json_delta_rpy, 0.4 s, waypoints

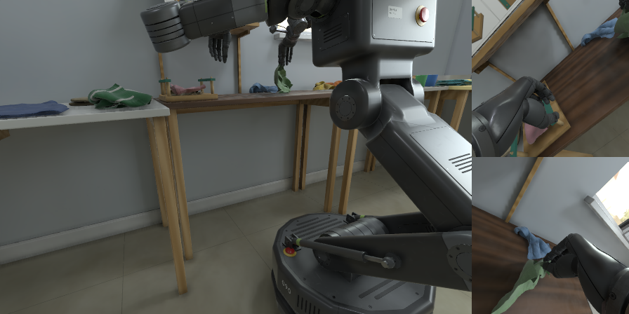R 593 -112 934, 30 -11 -95, 90 -30 32, 0, tips 18 41 125, 22 53 127, 4 46 125, -13 47 122, -27 49 110. L 468 261 942, 21 -3 -98, -96 16 -21, 25, tips 15 -27 125, 21 -67 125, 4 -67 125, -13 -67 122, -27 -69 109. Base. Camera -452 625 848, 87 -38 -32, -41 -91 -3

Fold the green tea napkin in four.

{"right": {"position": {"x": -10.5, "y": 49.6, "z": -37.1}, "rotation": {"roll": 1.1, "pitch": 2.8, "yaw": 0.8}, "thumb": {"thumb_x": -0.2, "thumb_y": 23.1, "thumb_z": -9.8}, "index": {"index_x": -3.2, "index_y": -17.8, "index_z": -7.5}, "middle": {"middle_x": 0.6, "middle_y": -4.7, "middle_z": -3.2}, "ring": {"ring_x": 0.0, "ring_y": -0.1, "ring_z": 0.0}, "little": {"little_x": -0.3, "little_y": 0.9, "little_z": 0.0}}, "left": {"position": {"x": 0.0, "y": -0.5, "z": 0.1}, "rotation": {"roll": 0.1, "pitch": -0.5, "yaw": 0.4}, "thumb": {"thumb_x": 0.0, "thumb_y": 0.7, "thumb_z": -1.0}, "index": {"index_x": 0.0, "index_y": -0.3, "index_z": -0.1}, "middle": {"middle_x": 0.0, "middle_y": -0.1, "middle_z": 0.0}, "ring": {"ring_x": 0.0, "ring_y": -0.1, "ring_z": 0.0}, "little": {"little_x": -0.3, "little_y": 0.1, "little_z": 0.3}}, "base": {"forward": 0.2, "left": 0.6, "turn_left": 0.0}}
